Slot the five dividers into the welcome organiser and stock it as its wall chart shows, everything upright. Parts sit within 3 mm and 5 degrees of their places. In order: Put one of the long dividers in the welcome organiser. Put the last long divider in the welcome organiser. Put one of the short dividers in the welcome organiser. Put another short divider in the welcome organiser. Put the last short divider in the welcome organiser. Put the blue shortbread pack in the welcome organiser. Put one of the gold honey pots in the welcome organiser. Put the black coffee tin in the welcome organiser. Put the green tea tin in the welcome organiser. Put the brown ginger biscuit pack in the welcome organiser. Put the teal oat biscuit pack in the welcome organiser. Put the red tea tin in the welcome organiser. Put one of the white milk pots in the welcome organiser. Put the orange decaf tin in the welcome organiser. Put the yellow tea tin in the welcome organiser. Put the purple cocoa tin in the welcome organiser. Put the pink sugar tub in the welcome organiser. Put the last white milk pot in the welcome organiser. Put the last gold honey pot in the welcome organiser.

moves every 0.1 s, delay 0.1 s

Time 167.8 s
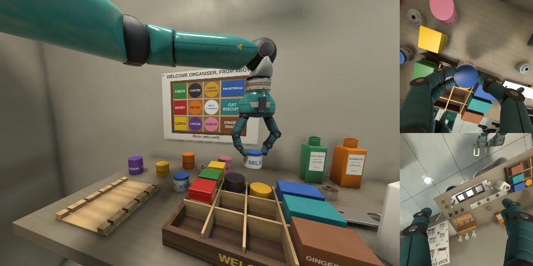C508 R618448246499600500425499566126t500425646i512574647m488574647e599424183 L537522332500600501600500500037t500528645i512474646m488474646e462460330 E540508

L489513448499460500500
L491521457499466500500e502500500
L494521470499477500500
L497515483500487500500
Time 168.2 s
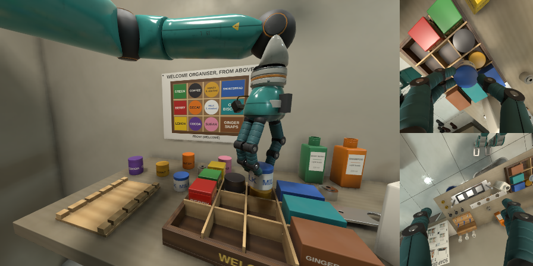C508 R618448246499600500425499566126t500425646i512574647m488574647e599424183 L532527309500600501582499557037t500528645i512474646m488474646e460458330 E540508

L499507493499494500500
hold
hold
hold
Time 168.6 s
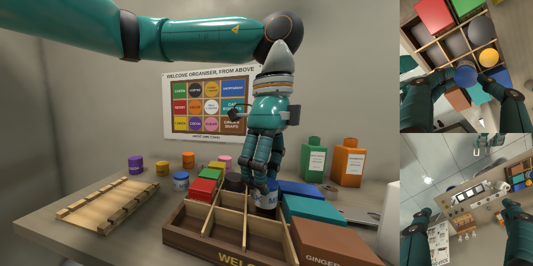C508 R618447246500600500425499566126t500425646i512574647m488574647e599424183 L531529306500600500577500563037t500528645i512474646m488474646e461458330 E540508

L500511499
L500520499500500501500
L500518499
L500509500
